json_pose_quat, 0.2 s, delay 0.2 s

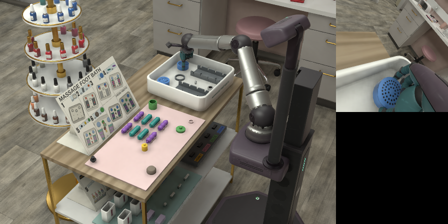R 664 -362 55, 0 2 -100, 53 -85 -2, 40, tips 18 12 124, 15 88 125, 6 45 63, -10 43 56, -22 42 51. Base. Camera -448 1700 1474, 41 -69 -60, -86 -51 0
{"arm": {"position": [0.664, -0.362, 0.055], "rotation": [0.010, -0.961, -0.275, -0.002], "gripper": 0.040, "thumb": [0.018, 0.012, 0.124], "index": [0.015, 0.088, 0.125], "middle": [0.006, 0.045, 0.063], "ring": [-0.010, 0.043, 0.056], "little": [-0.022, 0.042, 0.051]}, "base": [0.000, 0.000, 0.000]}

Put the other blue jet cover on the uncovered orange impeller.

{"arm": {"position": [0.664, -0.364, 0.056], "rotation": [-0.003, -0.990, 0.140, 0.001], "gripper": 0.027, "thumb": [0.017, 0.027, 0.123], "index": [0.015, 0.074, 0.125]}, "base": [0.000, 0.000, -0.001]}
